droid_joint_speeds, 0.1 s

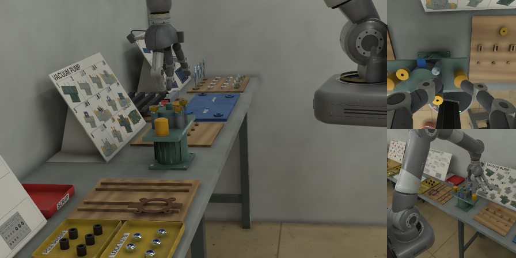R joints -18 25 -9 97 -15 69 70, 603 103 214, -1 0 -100, 14 -99 0, 32, tips 0 -29 176, 30 124 157, 0 26 178, -30 124 157. Torso joints 723. Base. Camera -160 1557 541, 41 -87 -27, -91 -41 -6

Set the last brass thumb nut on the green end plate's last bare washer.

[0.46, 0.20, 0.32, -0.21, -0.10, -0.04, -1.82, 0.79, 0.000, 0.000, 0.000, 0.000, 0.000, 0.000, 0.000, 0.000, 0.000, 0.000, 0.000, 0.000, 0.000, 0.000, 0.000, 0.00]
